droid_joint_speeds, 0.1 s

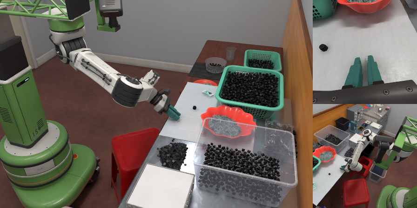R joints 31 82 -118 126 -164 83 107, 770 147 744, 76 7 -64, 9 -100 0, 16. Torso joints 313. Camera 1076 -983 1606, -29 78 -56, 94 33 -2

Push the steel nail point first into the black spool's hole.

[0.00, 0.00, 0.00, 0.00, 0.00, 0.00, 0.00, 0.83, 0.000]
